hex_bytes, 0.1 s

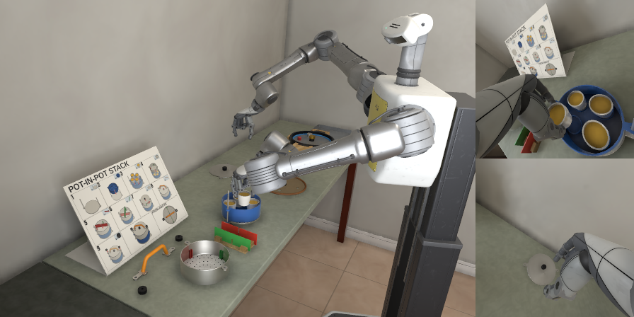R 45 600 1712, 1 100 0, -84 1 54, 36, tips 13 15 134, 17 87 136, 7 47 80, -11 43 72. L 48 704 1341, 0 100 0, 97 0 24, 30, tips 13 -17 134, 16 -78 136, 7 -48 67, -11 -46 60. Base. Camera 822, 1 39 92, 100 -4 0

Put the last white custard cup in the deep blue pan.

800800800800800800A758008008008008008008008008008008008008047FB8297FB80A7FFDA7800800800800800800800800800800800800800800800
